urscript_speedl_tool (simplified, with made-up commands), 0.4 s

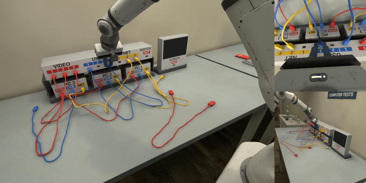R -153 262 688, -24 84 49, -90 1 -44, 18. Camera 412, -2 53 85, 100 5 0

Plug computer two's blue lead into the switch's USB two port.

speedl(in_tool([0.005, 0.000, -0.021, 0.00, 0.00, 0.00]), a=5)
rq_move(193)
